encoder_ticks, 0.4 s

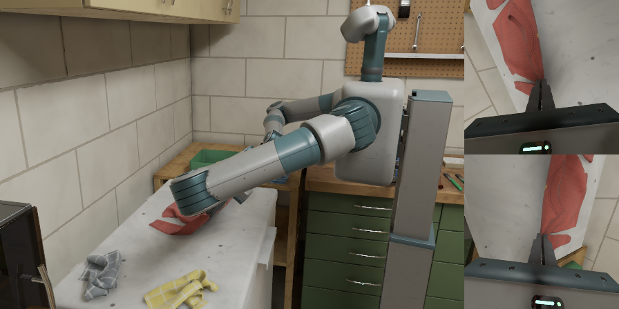R joints 74 26 -102 133 -146 97 16, 518 -73 67, 56 1 -83, 82 3 56, 4. L joints 68 42 -95 139 -150 94 5, 517 163 68, 56 0 -83, -83 3 -56, 4. Torso joints 768. Base. Camera -35 1243 665, 38 -87 -30, -91 -40 1
2893,2348,882,3565,381,3153,2234,4,2819,2524,963,3626,339,3115,2105,4,768,0,0,2048

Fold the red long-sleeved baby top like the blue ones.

2837,2319,807,3602,265,3219,2338,1,2751,2512,892,3667,191,3163,2192,2,767,0,0,2048
